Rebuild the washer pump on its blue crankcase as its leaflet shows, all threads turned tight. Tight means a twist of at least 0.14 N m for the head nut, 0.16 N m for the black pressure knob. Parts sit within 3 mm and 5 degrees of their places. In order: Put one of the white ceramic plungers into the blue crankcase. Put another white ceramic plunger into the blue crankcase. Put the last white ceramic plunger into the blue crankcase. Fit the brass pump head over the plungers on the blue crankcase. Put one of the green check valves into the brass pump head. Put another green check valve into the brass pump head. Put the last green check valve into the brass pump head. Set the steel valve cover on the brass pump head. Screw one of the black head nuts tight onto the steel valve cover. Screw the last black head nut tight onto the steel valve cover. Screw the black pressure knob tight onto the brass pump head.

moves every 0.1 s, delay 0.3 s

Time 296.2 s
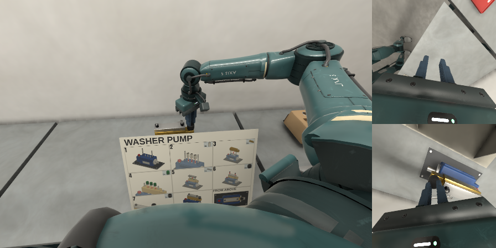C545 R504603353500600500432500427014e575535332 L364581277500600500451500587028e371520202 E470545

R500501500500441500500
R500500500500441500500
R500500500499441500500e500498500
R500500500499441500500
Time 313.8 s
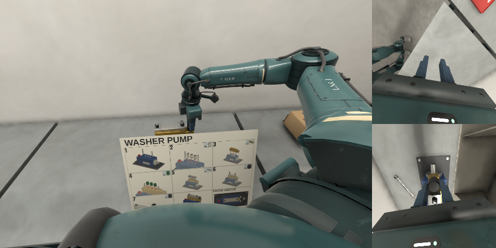C545 R504608353500600500520500402029e575538332 L364582277500600500451500587028e371520202 E470545

R501500500500508500500
hold
hold
hold
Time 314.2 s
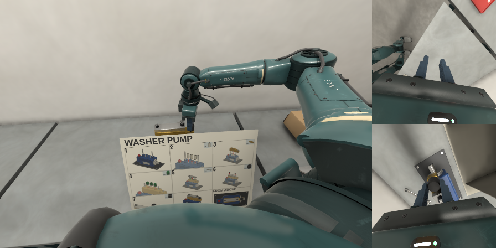C545 R504608353500600500482500402029e575538332 L364582277500600500451500587028e371520202 E470545

hold
R501500500500503500510
hold
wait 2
R499496500
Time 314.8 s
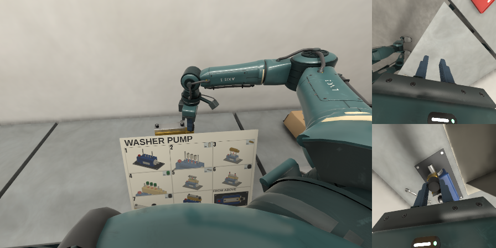C545 R504608353500600500481500402031e575538332 L364582277500600500451500587028e371520202 E470545

R499489500
R501476501e501487499
R503461503
R513454509
